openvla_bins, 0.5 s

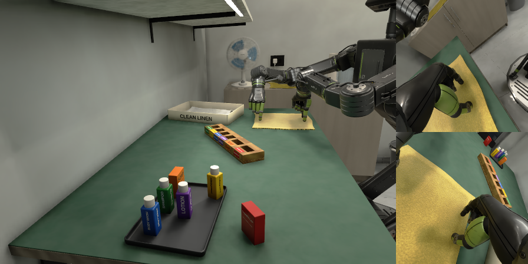R 304 -77 1317, 5 95 31, -25 31 -92, 28, tips 15 17 124, 15 77 125, 6 44 74, -10 40 66, -21 39 59. L 496 -71 1266, 5 95 32, -24 32 -92, 28, tips 15 -17 124, 15 -76 125, 6 -43 74, -10 -40 66, -21 -39 60. Base. Camera 382, -5 -95 -32

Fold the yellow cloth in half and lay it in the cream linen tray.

128 134 130 128 128 128 34 128 133 128 128 123 128 128 128 128 128 128 128 128 128 128 129 134 130 128 128 128 34 128 124 129 127 131 129 128 128 128 128 128 128 128 128 128 128 128 128
